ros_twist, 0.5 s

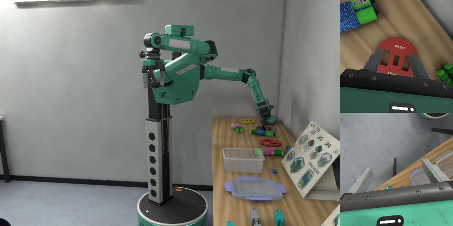R 348 -584 513, 0 0 -100, 0 100 0, 110. L 640 349 98, 18 47 -86, 94 -35 0, 62. Base. Camera 1257 -1626 692, -60 77 -23, 79 61 -2

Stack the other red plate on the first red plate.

right_twist: {linear: {x: 0.000, y: 0.000, z: 0.000}, angular: {x: 0.00, y: 0.00, z: 0.00}}
right_gripper: {position: 0.110}
left_twist: {linear: {x: 0.013, y: -0.034, z: -0.062}, angular: {x: 0.00, y: -0.01, z: -0.22}}
left_gripper: {position: 0.062}
cmd_vel: {linear: {x: 0.000, y: 0.000}, angular: {z: 0.000}}
